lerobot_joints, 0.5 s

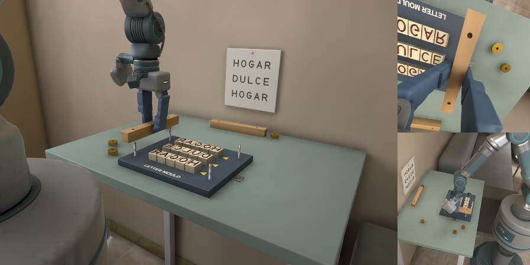R joints 35 26 122 0 31 11, 394 -258 76, 0 0 -100, 72 69 0, 24. Torso joints 151. Base. Camera -348 -220 311, 92 -22 -32, -22 -97 2
{"j1.pos": 35.3, "j2.pos": 26.1, "j3.pos": 122.4, "j4.pos": 0.0, "j5.pos": 31.3, "j6.pos": 10.9, "grip.pos": 27, "t1.pos": 150.7, "forward.pos": 0.0, "left.pos": 0.0, "turn_left.pos": 0.0}

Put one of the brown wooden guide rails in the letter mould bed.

{"j1.pos": 35.5, "j2.pos": 27.8, "j3.pos": 122.4, "j4.pos": 0.0, "j5.pos": 29.6, "j6.pos": 10.7, "grip.pos": 14, "t1.pos": 150.7, "forward.pos": 0.0, "left.pos": -0.1, "turn_left.pos": 0.0}
